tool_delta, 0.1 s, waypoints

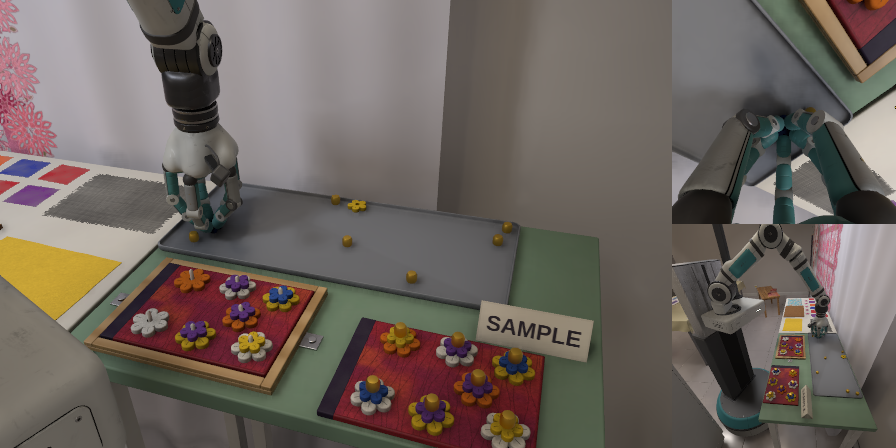R -200 468 774, -3 100 2, -88 -3 48, 12, tips 0 -13 145, 14 -5 147, 9 12 146, -9 12 146, -14 -5 146. Base. Camera 491, -2 53 85, 100 3 0

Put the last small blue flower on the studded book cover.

R501500500500500500488t500503499i494502497m497495497r504495497l506502497 B500500500
